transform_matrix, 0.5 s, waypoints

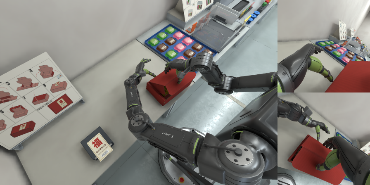R 436 2 950, -2 0 -100, 100 3 -2, 77, tips 15 -1 124, 21 91 126, 4 91 125, -12 91 122, -27 93 108. L 601 6 862, -17 -86 -49, -92 32 -24, 96, tips 15 13 121, 21 -104 125, 4 -106 125, -13 -107 121, -28 -104 102. Base. Camera 181 429 1597, 39 -29 -87, -60 -80 0
right matrix: -0.033 0.999 -0.017 0.436 0.999 0.033 0.005 0.002 0.005 -0.016 -1.000 0.950; gripper: 0.077; thumb: 0.015 -0.001 0.124; index: 0.021 0.091 0.126; middle: 0.004 0.091 0.125; ring: -0.012 0.091 0.122; little: -0.027 0.093 0.108
left matrix: -0.363 -0.916 -0.169 0.601 -0.407 0.319 -0.856 0.006 0.838 -0.242 -0.489 0.862; gripper: 0.096; thumb: 0.015 0.013 0.121; index: 0.021 -0.104 0.125; middle: 0.004 -0.106 0.125; ring: -0.013 -0.107 0.121; little: -0.028 -0.104 0.102
base: 0.000 0.000 0.000

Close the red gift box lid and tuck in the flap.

right matrix: -0.032 0.999 0.016 0.434 0.999 0.032 0.004 0.001 0.003 0.016 -1.000 0.923; gripper: 0.062; thumb: 0.014 0.007 0.125; index: 0.021 0.091 0.125; ring: -0.012 0.091 0.121
left matrix: -0.363 -0.916 -0.169 0.600 -0.407 0.319 -0.856 0.006 0.838 -0.241 -0.489 0.862; thumb: 0.016 0.016 0.121; index: 0.021 -0.106 0.125; ring: -0.013 -0.106 0.121; little: -0.028 -0.104 0.103
